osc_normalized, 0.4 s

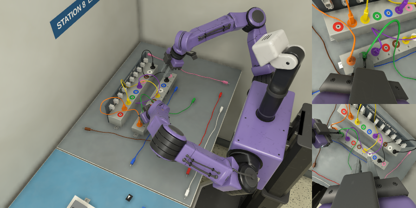R 515 -163 231, 36 9 -93, 69 -70 20, 21. L 552 3 59, 50 -29 -82, -50 -87 0, 11. Base. Camera 149 740 1149, 27 -59 -76, -91 -42 0

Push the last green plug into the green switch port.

[0.000, 0.000, 0.000, 0.000, 0.000, 0.000, 0.56, 0.000, 0.006, 0.002, 0.000, 0.000, 0.000, 0.45, 0.000, 0.000, 0.000]
